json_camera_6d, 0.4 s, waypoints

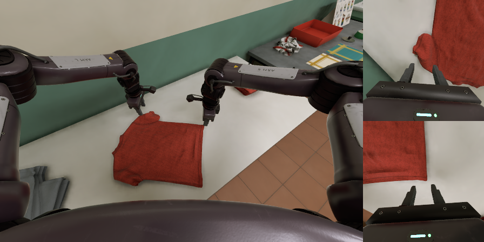R 121 -6 689, 1 53 85, 10 -85 52, 39. L -211 -64 728, 1 51 86, -10 86 -51, 48. Base. Head 0 54. Camera 642, 0 -58 -82
{"right": {"position": [0.121, -0.006, 0.689], "rotation": [-0.994, -0.085, 0.061, 0.105, -0.845, 0.524], "gripper": 0.039}, "left": {"position": [-0.211, -0.064, 0.728], "rotation": [0.995, 0.084, -0.063, -0.104, 0.855, -0.508], "gripper": 0.048}, "base": [0.000, 0.000, 0.000], "head": [0.000, 0.949]}

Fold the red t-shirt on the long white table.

{"right": {"position": [0.102, 0.006, 0.730], "rotation": [-0.995, -0.082, 0.062, 0.103, -0.791, 0.603], "gripper": 0.039}, "left": {"position": [-0.210, -0.058, 0.769], "rotation": [0.994, 0.087, -0.063, -0.107, 0.815, -0.570], "gripper": 0.048}, "base": [0.000, 0.000, 0.000], "head": [0.000, 0.947]}
